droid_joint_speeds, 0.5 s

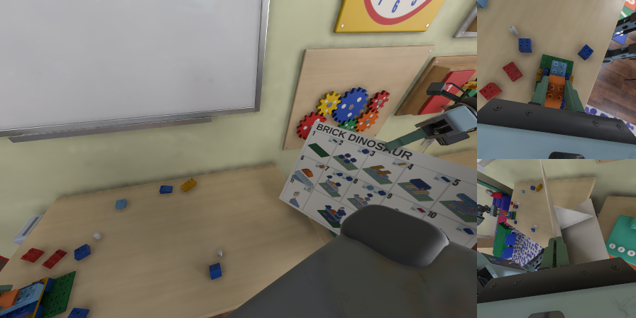R joints 145 117 -90 101 -54 98 -15, 288 -553 320, 43 59 -68, 32 -81 -50, 3. L joints 101 69 -91 82 -60 73 -89, 491 405 93, -3 -52 -85, -100 5 0, 30. Torso joints 426. Base. Camera 178 -40 564, 67 -36 -65, -47 -88 0

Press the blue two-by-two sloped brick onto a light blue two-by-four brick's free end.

[0.00, 0.00, 0.00, 0.00, 0.00, 0.00, 0.00, 1.00, 0.03, 0.02, 0.02, 0.03, 0.00, 0.03, 0.04, 0.60, 0.000, 0.000, 0.000, 0.000]
